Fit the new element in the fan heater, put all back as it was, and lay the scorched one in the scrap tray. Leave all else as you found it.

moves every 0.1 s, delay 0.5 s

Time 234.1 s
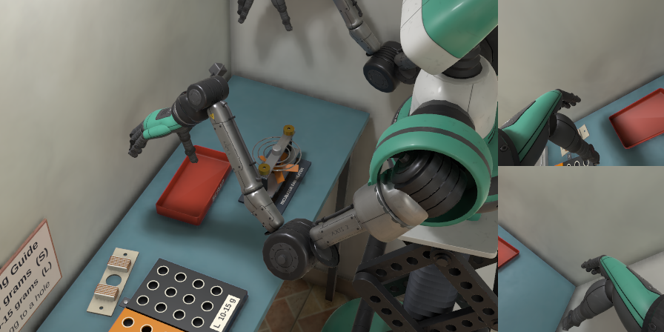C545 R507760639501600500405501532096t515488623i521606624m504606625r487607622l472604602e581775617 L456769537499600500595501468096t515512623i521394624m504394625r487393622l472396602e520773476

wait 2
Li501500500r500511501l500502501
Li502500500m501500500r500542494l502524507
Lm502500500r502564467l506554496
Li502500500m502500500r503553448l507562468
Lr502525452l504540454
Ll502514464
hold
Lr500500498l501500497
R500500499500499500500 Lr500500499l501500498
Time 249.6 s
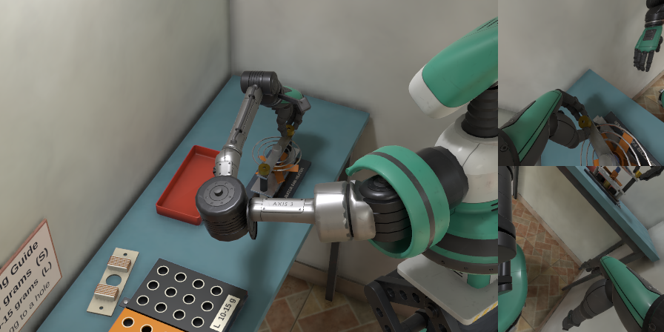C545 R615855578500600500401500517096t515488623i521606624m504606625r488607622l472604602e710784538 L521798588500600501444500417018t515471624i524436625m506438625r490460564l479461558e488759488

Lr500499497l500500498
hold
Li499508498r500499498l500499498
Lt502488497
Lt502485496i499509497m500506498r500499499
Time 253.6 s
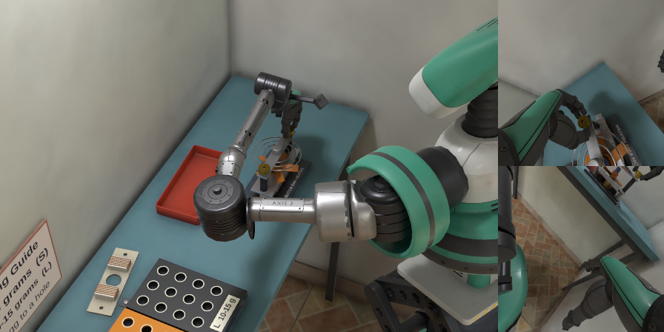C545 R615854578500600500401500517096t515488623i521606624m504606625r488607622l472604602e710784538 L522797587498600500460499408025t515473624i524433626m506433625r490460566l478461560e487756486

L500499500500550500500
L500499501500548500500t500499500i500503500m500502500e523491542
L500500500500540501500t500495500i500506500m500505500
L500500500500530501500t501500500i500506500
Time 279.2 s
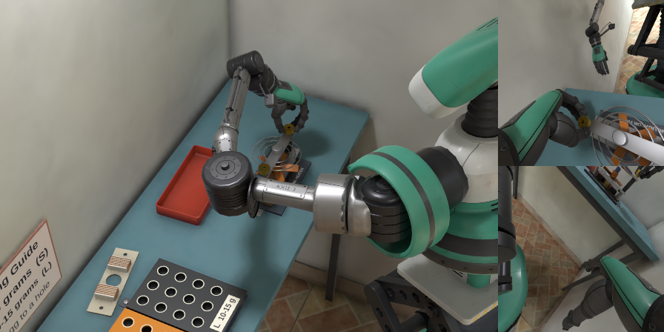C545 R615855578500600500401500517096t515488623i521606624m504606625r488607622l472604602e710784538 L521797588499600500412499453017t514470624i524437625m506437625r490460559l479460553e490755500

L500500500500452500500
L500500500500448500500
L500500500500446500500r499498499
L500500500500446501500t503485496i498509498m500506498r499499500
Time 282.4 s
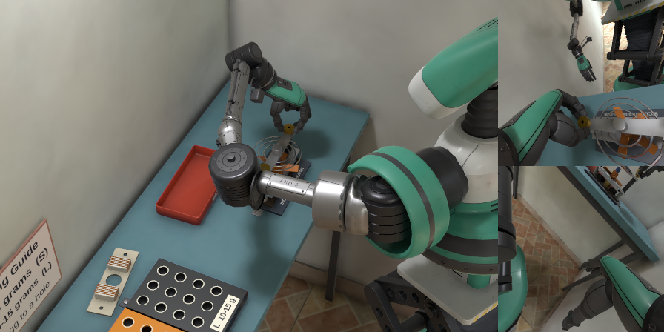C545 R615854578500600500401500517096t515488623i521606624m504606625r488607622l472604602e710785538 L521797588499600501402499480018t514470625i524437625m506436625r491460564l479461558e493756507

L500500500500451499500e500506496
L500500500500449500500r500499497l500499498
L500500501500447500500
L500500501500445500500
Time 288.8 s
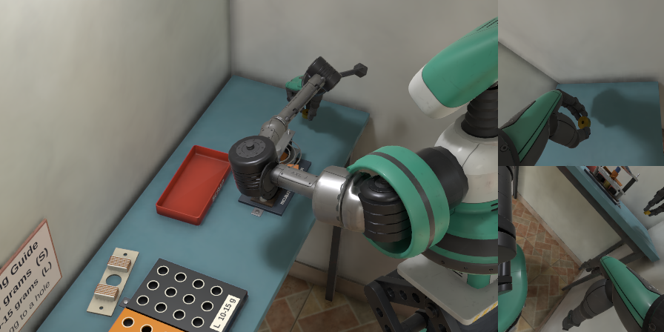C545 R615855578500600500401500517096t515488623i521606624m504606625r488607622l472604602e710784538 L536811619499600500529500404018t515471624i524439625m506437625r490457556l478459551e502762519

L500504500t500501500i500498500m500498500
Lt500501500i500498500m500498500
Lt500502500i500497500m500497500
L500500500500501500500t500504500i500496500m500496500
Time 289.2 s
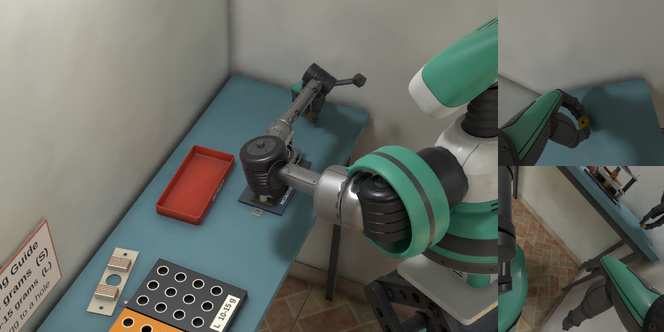C545 R615855578500600500401500517096t515488623i521606624m504606625r488607622l472604602e710784538 L539821626500600500512500401018t515471624i524438625m506437625r490457556l478459551e507766524

Lt500503500i500495500r500501501l500501501
Lt500501500r500503503l501502503
L500498500r500502506l501502505
L500496500
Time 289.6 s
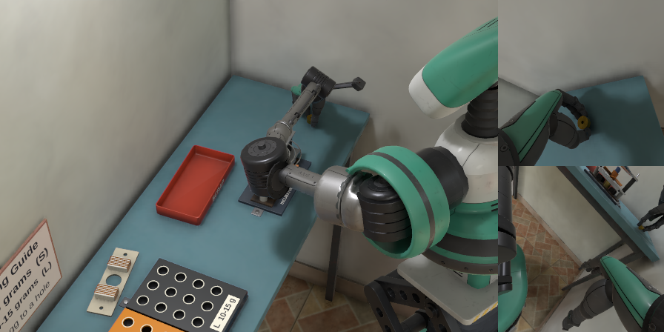C545 R615855578500600500401500517096t515488623i521606624m504606625r488607622l472604602e710784538 L539822626499600500510501401022t515473625i524436626m506434626r490457556l478459551e508767524

L500492500r500500503e498493501
L500486500r500500502l500500502
L500478499500502500500r500500502
L499467496500509500500r500500502l500500502
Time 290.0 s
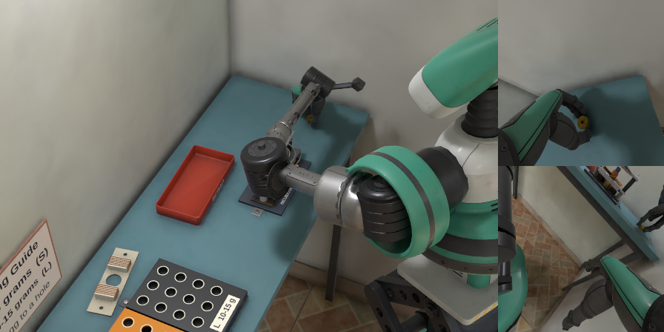C545 R615855578500600500401500517096t515488623i521606624m504606625r488607622l472604602e710784538 L539822626499600500509500400029t515476625i524431626m506431626r490459558l478460553e508767524

L496457492500515500500r500500502l500500502
L492457482500518500500r500500502
L487462472500519500500r500500502l500500502
L484470464500519500500e476488469
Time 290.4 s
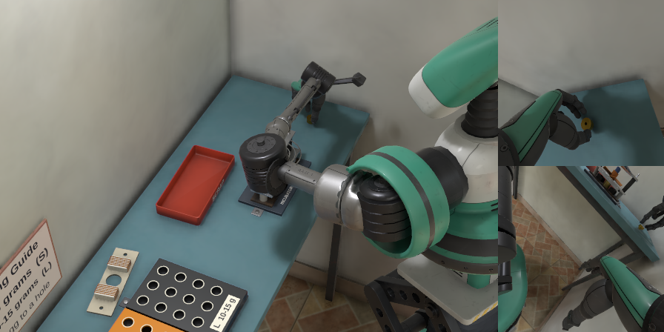C545 R615855578500600500401500517096t515488623i521606624m504606625r488607622l472604602e710784538 L539818626499600500509500400029t515476625i524431626m506431626r490460562l479461556e507765524

L482477459499519499500
L480482457499519499500
L480486456499519500500
L480490455499519500500
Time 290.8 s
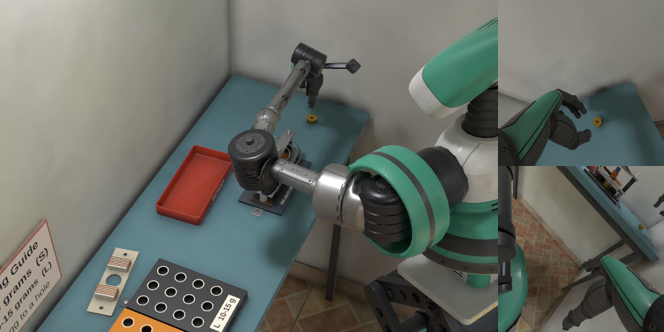C545 R615855578500600500401500517096t515488623i521606624m504606625r488607622l472604602e710784538 L537801621499600501487501401029t515475625i524431626m506431626r490460565l478461559e502759520

L479492454499519500500
L479494454499519500500
L479496454499519499500e494497464
L479498453499519499500e496496464
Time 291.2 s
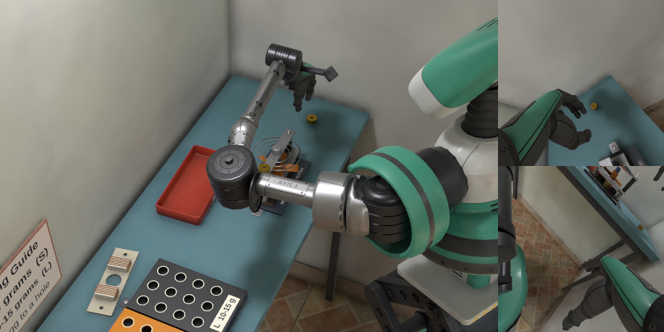C545 R615854578500600500401500517096t515488623i521606624m504606625r488607622l472604602e710785538 L529791603499600502460501409029t515475625i524431626m506431626r490460566l478461560e492755505

L479500453499519500500e498497466
L479504454498519500500e499498468
L480506457499518500500e501498471
L484512466499516499500e502500478
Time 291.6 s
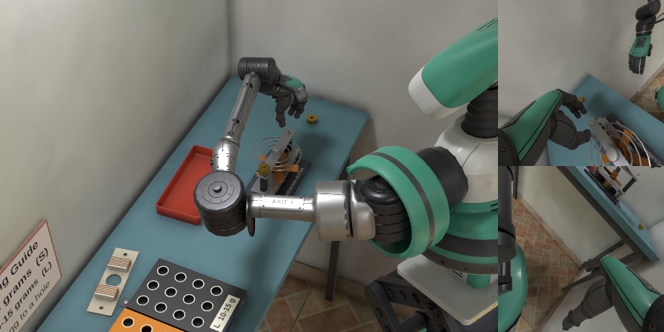C545 R615855578500600500401500517096t515488623i521606624m504606625r488607622l472604602e710784538 L520788583498600502435501424029t515475625i524431626m506431626r490460566l478461560e487755488

L489516476499512500500
L494518488498506500500
L498516497t500495500i500505500m500505500
L500513500t500494500i500506500m500506500
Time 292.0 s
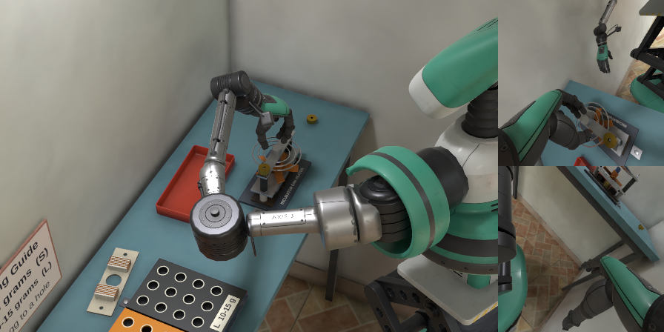C545 R615855578500600500401500517096t515488623i521606624m504606625r488607622l472604602e710784538 L512788566499600502419500442029t515475625i524431626m506431626r490460566l478461560e486754472

L501509500500500500500t500494500i500506500
Lt500499500i500506500m500506500
Lt500495498i499502499m500502499
Lt501488496i499504498m500505497r500500498l501500498
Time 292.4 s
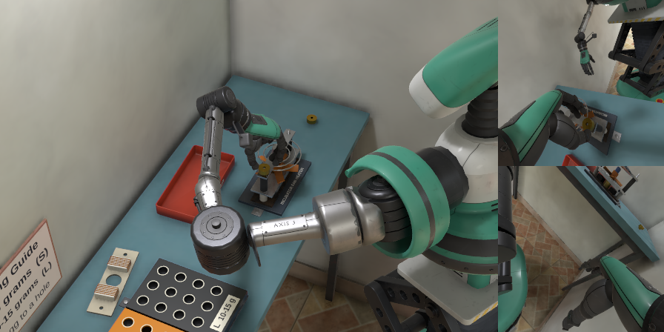C545 R615855578500600500401500517096t515488623i521606624m504606625r488607622l472604602e710784538 L507794555499600501410500457029t515475625i524431626m506431626r490460566l478461560e487754465

Lt502481494i498506497m500507496r500500497
L500500500t501481495i499507498l501500497
Lt501482495r500500497l501500497
Lr500500497
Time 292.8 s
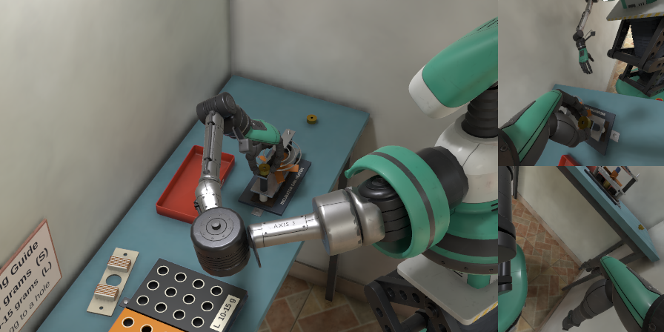C545 R615854578500600500401500517096t515488623i521606624m504606625r488607622l472604602e710784538 L507797555499600501410500457020t515473625i524438626m506437626r490460566l478461560e487755465

Ll501500498
L500499500500497500500r500500497l500500498
L500500500500488500500
L500500500500477500500r500500497l500500498
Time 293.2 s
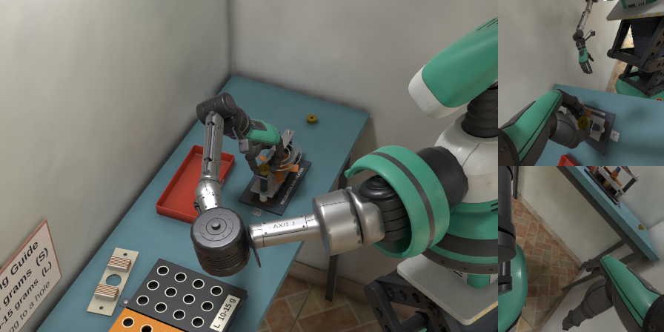C545 R615854578500600500401500517096t515488623i521606624m504606625r488607622l472604602e710784538 L507798555499600501410500457018t516471624i524438625m506437625r490460563l479461557e487755465

L500500500500464500500
L500500500500456500500m499508497r499499498l500499498
L500500500500453500500
L500500500500452500500
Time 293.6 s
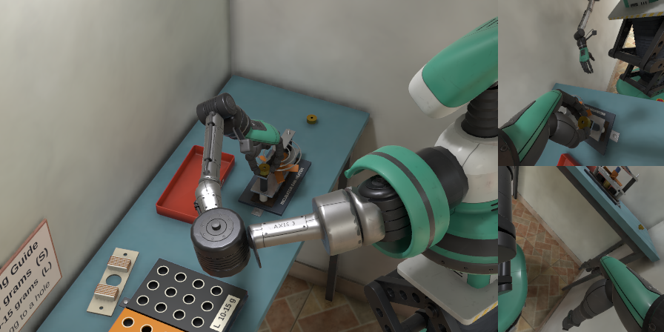C545 R615855578500600500401500517096t515488623i521606624m504606625r488607622l472604602e710784538 L507798555499600501410500456018t515471624i524438625m506437625r491460560l479461555e487755465

L499500500501453500500m500509497r500498499l500499499
L499500500501453500500
L499500500500452500500
L499500500500452500500
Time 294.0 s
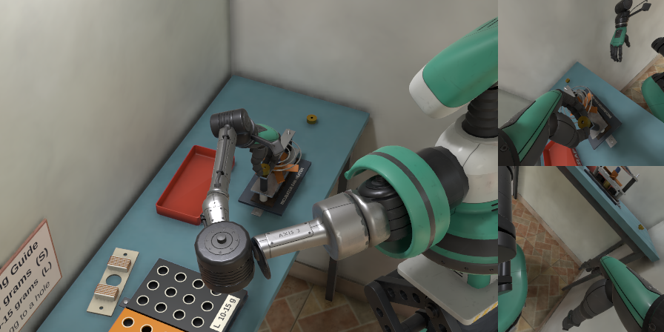C545 R615854578500600500401500517096t515488623i521606624m504606625r488607622l472604602e710784538 L507798555499600500449499414018t515470624i524438625m506436625r490460557l479460552e489752454

L499500500500451500500e491513534
L499500500500451500500
L499500500500452500500
L499500499500454500500t501489497i499505498m500507497l500499500e497516551
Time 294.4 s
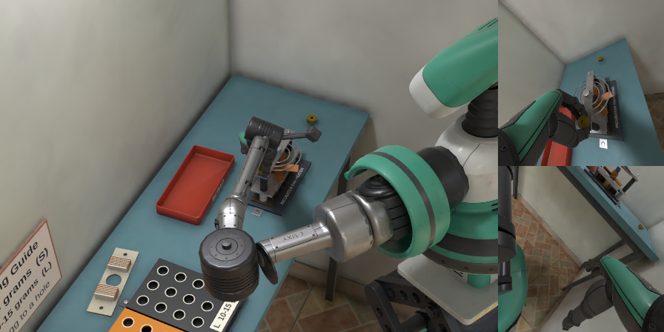C545 R615855578500600500401500517096t515488623i521606624m504606625r488607622l472604602e710784538 L507798555499600500508501400018t514470624i524438625m506436625r490458556l478459551e491749448

L499500499499462500500t500497499i500502499m500502499l500499500
L499500499499473500500t500501500i500499500m500499500l500501500e501504531
L500500499499486500500t500501500i500498500m500498500l500501500
Lt500501500i500497500m500498500
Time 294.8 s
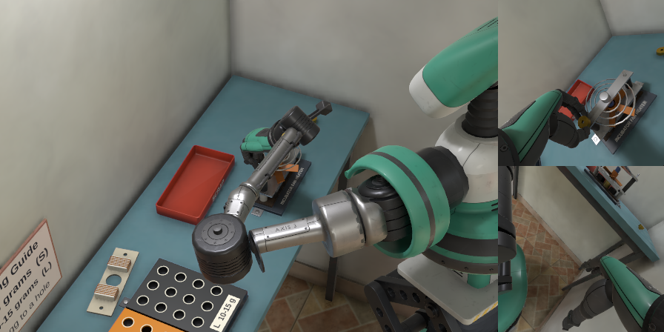C545 R615855578500600500401500517096t515488623i521606624m504606625r488607622l472604602e710784538 L507797555500600501578501438018t515470624i524438625m506436625r490458556l478459551e487755461

Lt500502500i500497500m500497500
Lm500498500
hold
Lr500501502l500500502
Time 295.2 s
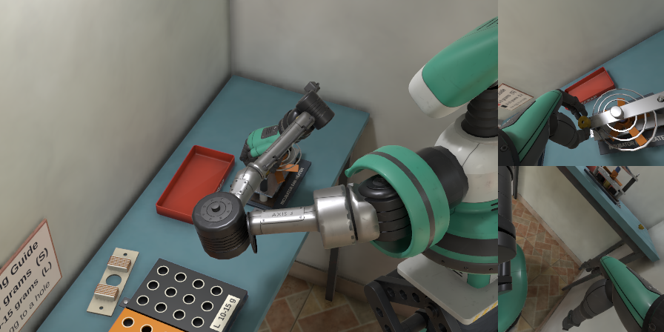C545 R615855578500600500401500517096t515488623i521606624m504606625r488607622l472604602e710784538 L507797555500600501599501483021t515472624i524437625m507435625r490458556l478459551e487760478

L500499500500503500500r500502506l501501503
L500500500500512500500l501502504
L500500500500523500500i499499500r500501503l501501505
L500500499500537500500r500500502
L500500499500547500500r500500502l500500503
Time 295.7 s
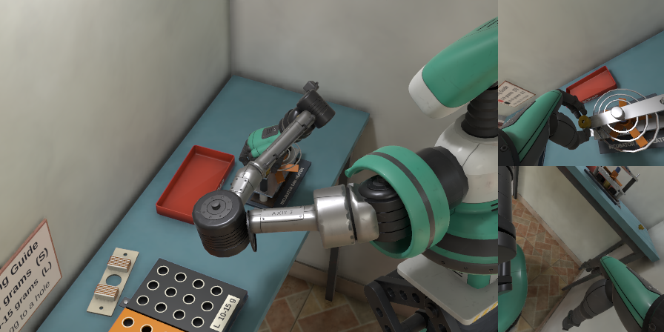C545 R615855578500600500401500517096t515488623i521606624m504606625r488607622l472604602e710784538 L507798555500600500599500484026t515474624i524433625m507432625r490458556l478459551e487760479

L500500499500551500500
L500499499501551499500r500500502l500500502
L500499500501550499500r500500502
L500499500501548499500r500500502
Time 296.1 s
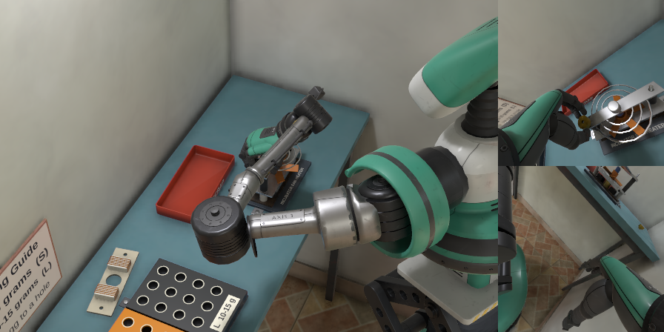C545 R615855578500600500401500517096t515488623i521606624m504606625r488607622l472604602e710784538 L507798555499600500592500460026t515474624i524433625m507432625r490460562l479461556e486758474

L500499501501547499500
L499499501501547499500
L499499500501548499500e496503511
L500499500501549500500
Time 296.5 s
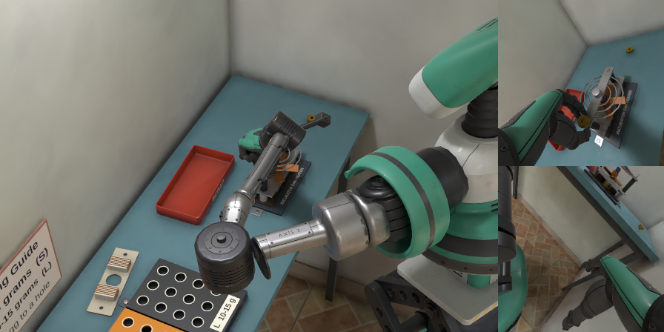C545 R615854578500600500401500517096t515488623i521606624m504606625r488607622l472604602e710784538 L507798555499600499539500408026t515474624i523432625m507432625r490460564l478461559e489752453

L500499501500550500500
L500500501500551500500e491511539
L500500501500551500500
L500500500500552500500
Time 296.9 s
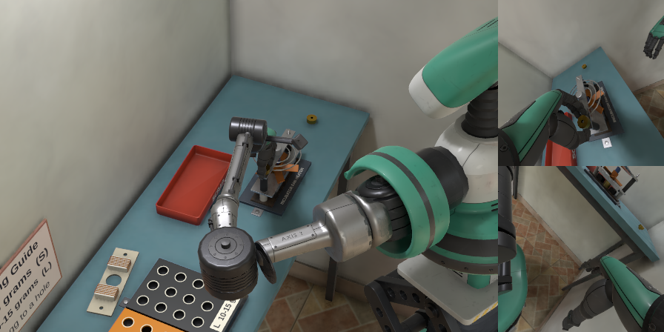C545 R615854578500600500401500517096t515488623i521606624m504606625r488607622l472604602e710784538 L507798555499600500470499405027t515474624i523432625m507432625r490460566l478461560e490749449

L501500500499552500500
L500500500499552501500t500499500m500501500e502504548
L500500500500545501500t500495500i500504500m500505500
L500499500499534501500
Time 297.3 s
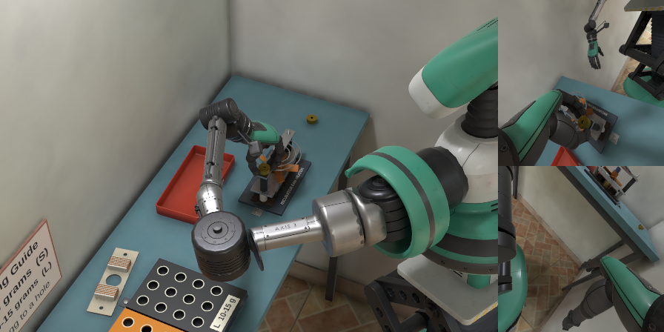C545 R615855578500600500401500517096t515488623i521606624m504606625r488607622l472604602e710784538 L507798555499600501413500451027t515474624i523432625m507432625r490460566l478461560e487753461

L500500499499521501500t501500500i500505500m500506500
L500500500499509501500t500501500i500505500m500505500
Li500503500m500501500
L500500500500500501500t500490498i500502499m500503498l501500499
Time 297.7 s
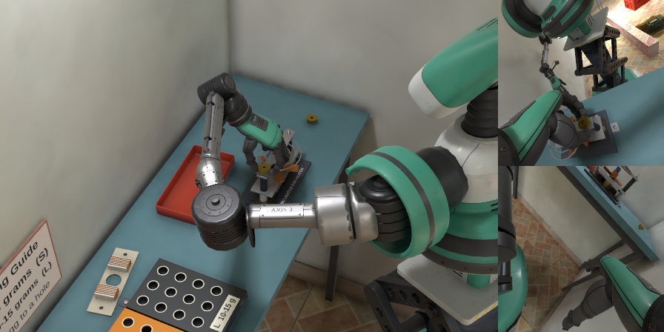C545 R615854578500600500401500517096t515488623i521606624m504606625r488607622l472604602e710784538 L507798555500600502403500525026t515474624i523433625m507433625r490460566l478461560e486757481

Lt501484496i499505498m499506497r500500497l501500497
hold
Lr500500497
L500500499500497500500t502488497i499506498r500500497l501500498
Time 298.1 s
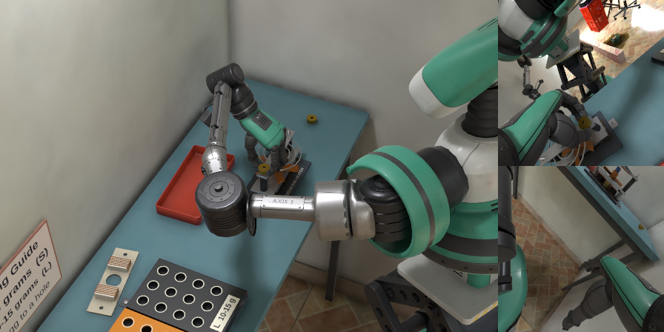C545 R615855578500600500401500517096t515488623i521606624m504606625r488607622l472604602e710784538 L507797555500600501413500549021t515474625i524437626m507438626r490460566l478461560e488757489

L500500499500488500500l501500498
L499500499500477500500r500500497l500500498
L499500499500464500500t502487497r500500497l500500498e495495469
L500500499500453500500t502486496i499507498m500507497l500500498
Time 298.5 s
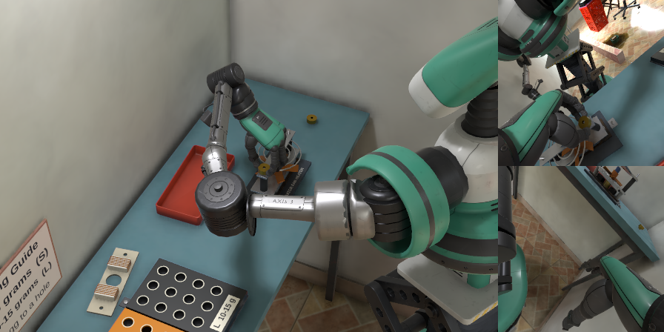C545 R615855578500600500401500517096t515488623i521606624m504606625r488607622l472604602e710784538 L507798555500600501413499549018t515471624i524437625m506438625r490460563l479461557e488757489

L500500499501449500500t503484496i499508498m500508497r500499497l500499498
L499500499501448500500t503482495l500499498
L499500499500448499500
L500501499500448499500i499509497r499499499l500499499
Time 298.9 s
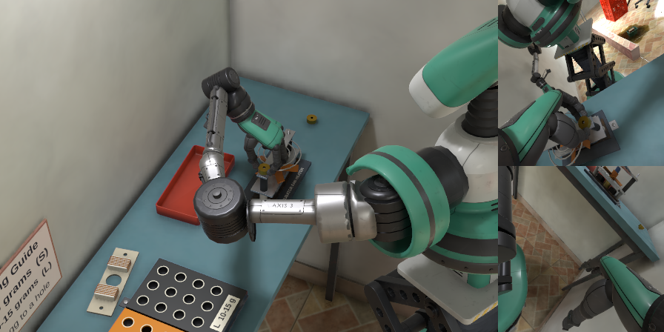C545 R615855578500600500401500517096t515488623i521606624m504606625r488607622l472604602e710784538 L507798555499600501404499526018t514471624i523437625m506438625r490460560l479461555e487757485

L500501499501448500500t503483495m500509496
L500501499501449500500
L500501499500451500500i498509497r500498499l500499499
L501501499500452500500
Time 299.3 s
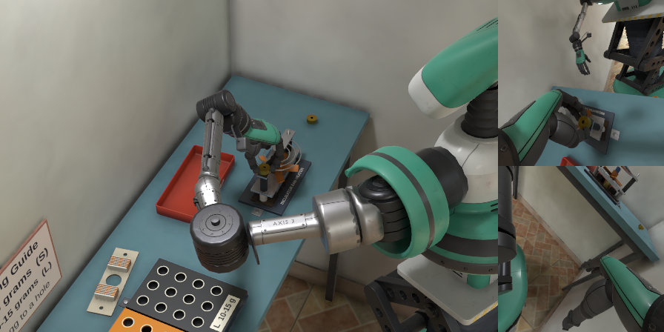C545 R615854578500600500401500517096t515488623i521606624m504606625r488607622l472604602e710785538 L507798555499600500412499453018t514471624i524437625m506438625r491459557l479460552e486755467

L501501499501453500500
L500501499501453500500
L500501499500452500500e493506523
L501501499499449500500
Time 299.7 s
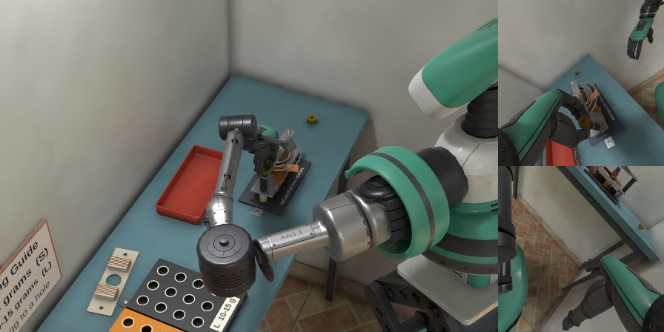C545 R615855578500600500401500517096t515488623i521606624m504606625r488607622l472604602e710785538 L507798555499600500469500405018t514471624i524437625m507438625r490459557l478459551e490750451

L500500500499448501500
L500500500500449501500t503485496i498508498m499508497
L500500500500456501500t501493498i499504499m500503499
L500500500499466501500t499500500i500499500m500499500e500510539
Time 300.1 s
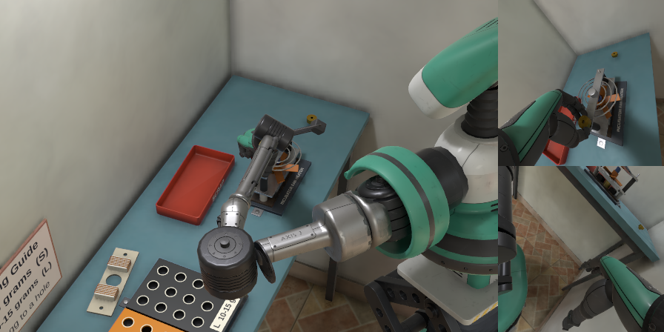C545 R615854578500600500401500517096t515488623i521606624m504606625r488607622l472604602e710785538 L507797555500600501538501407018t514470624i524437625m507438625r490457556l478458551e490750449

L500500500499487501500t500501500
L500500499499510500500t500501500i500498500m500498500
L500501499499530500500t501501500i500497500m500498500
L500501499500543500500t500502500m500497500
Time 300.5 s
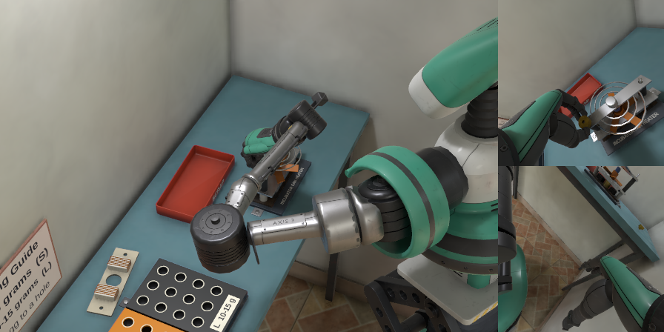C545 R615855578500600500401500517096t515488623i521606624m504606625r488607622l472604602e710784538 L507797555500600501591501458018t515471624i523437625m506438625r490457556l478458551e486756467

L500500500500550500500m500498500
L501499500500552500500t500501500
L501499500501550500500m500499500r500501502l500501501
L500499500501548499500m500499500r500503503l501503503
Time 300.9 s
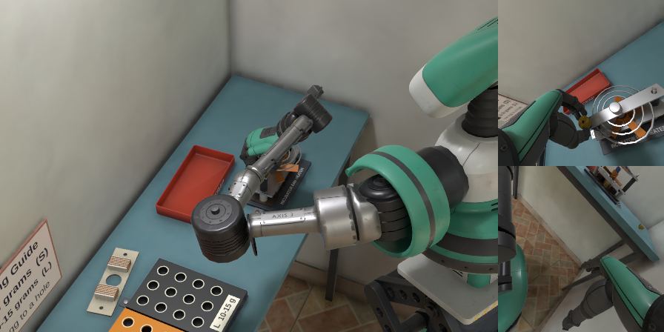C545 R615855578500600500401500517096t515488623i521606624m504606625r488607622l472604602e710784538 L507797555500600500593500464022t514473625i524435625m507436625r490457556l478458551e486758474

L499498500501547499500m500499500r500503503
L499499500501547499500r500502503
L499499500501547500500t501499500l500500502
L500499501501549500500r500500502l500499504
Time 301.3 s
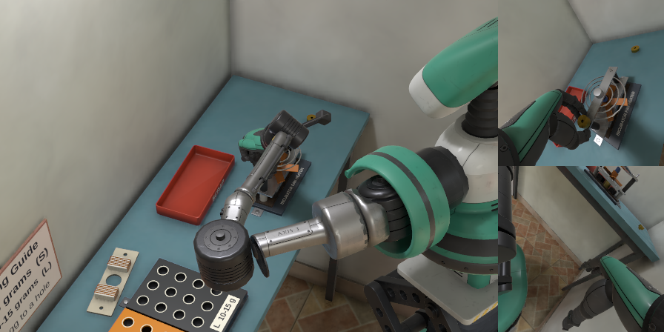C545 R615854578500600500401500517096t515488623i521606624m504606625r488607622l472604602e710784538 L507798555499600499545500411026t514474625i524433625m507434625r490457556l478458551e489752455

L500499501500551499500r500500502e491508529
L500499501500551499500r500500502
L500499501500551500500r500500502l500500502
L500500500500552500500r500500502
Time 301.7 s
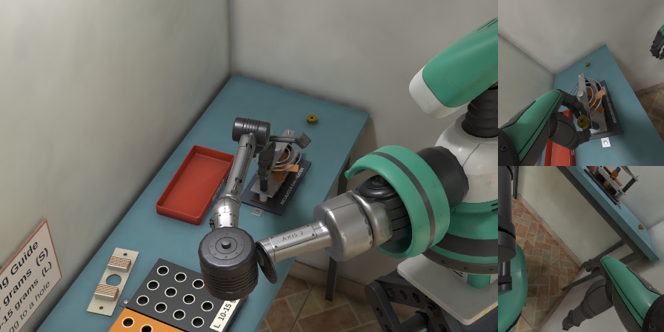C545 R615854578500600500401500517096t515488623i521606624m504606625r488607622l472604602e710784538 L507798555499600499476499403026t514474625i524433625m507433625r490460560l479461554e491749448

L500500500500552500500r500500502e497506547
L500500500500551500500r500500502l501500501
L500500500500547501500t500495500i500504500m500505500r500500503l501501501
L500500500499537501500i500505500
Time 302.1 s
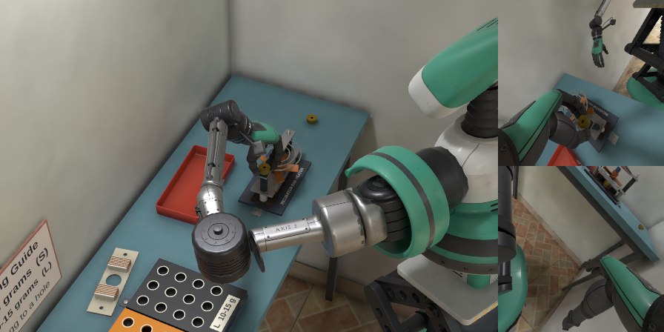C545 R615854578500600500401500517096t515488623i521606624m504606625r488607622l472604602e710784538 L507798555499600501416500445026t515474625i524433625m507432625r490460562l478460557e487752459

L500499500499521501500t500499500m500505500
L500500500499499501500t500498499i500501499m500501499
L500500499500478501500t500491497i499504498m500503498r500499499l500500499
L500500499500461501500t501484495i499506498m499506497r500500497l500500497
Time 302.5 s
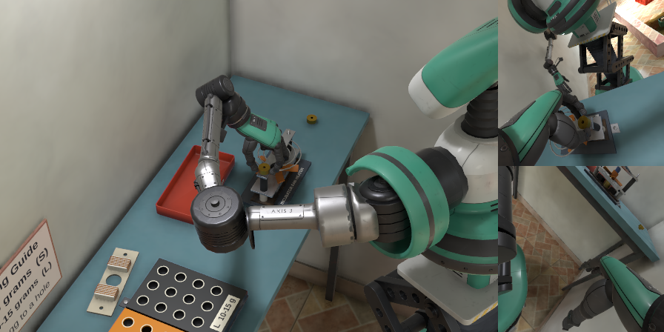C545 R615855578500600500401500517096t515488623i521606624m504606625r488607622l472604602e710785538 L507798555501600502402500518026t515474625i524433625m507433625r490460564l479460559e486756479

L500500499500452500500t503481494i499508498m499508497l501500497e497493457
L500499499500449500500t504482495r500500497
L500499499500448500500r500500497l501499497
L500499499501448500500r500500497
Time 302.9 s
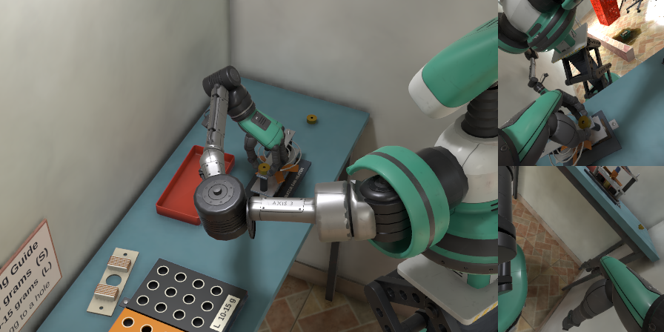C545 R615855578500600500401500517096t515488623i521606624m504606625r488607622l472604602e710785538 L507798555500600501406500535021t515472625i524436625m507436625r490460566l479461559e487757487

L501500499501448500500r500500497
L501500499500448500500r500500497l500500498
L501500499500449500500
L501500499501451500500t504484495i498509497r500499497l500500498
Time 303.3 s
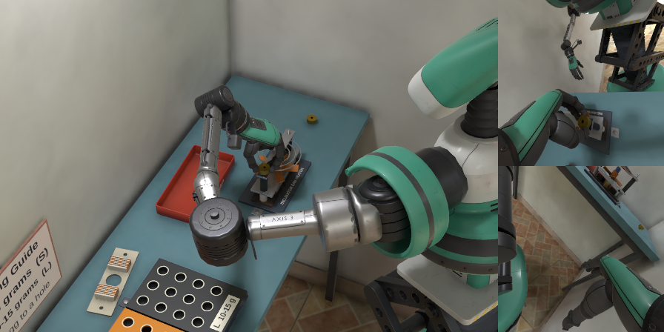C545 R615855578500600500401500517096t515488623i521606624m504606625r488607622l472604602e710784538 L507798555499600500406499466018t514470624i524436625m506437625r490460563l479461556e486755470

L501500499501453500500
L501500500501453500500
L501500500501453500500r499499499l500499499
L501500500500451500500e491507525
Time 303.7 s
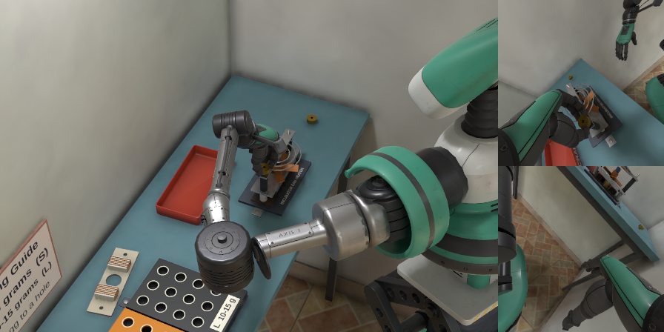C545 R615854578500600500401500517096t515488623i521606624m504606625r488607622l472604602e710785538 L507798555499600499456499410017t514469624i524436625m506437625r491460560l479460553e489751453

L500500500500449500500
L500500500500449501500r500499499l500499499
L500499500500450501500t502487496i499508498m500505498l500499500
L500499501500458501500t500495499i499503499m500502499
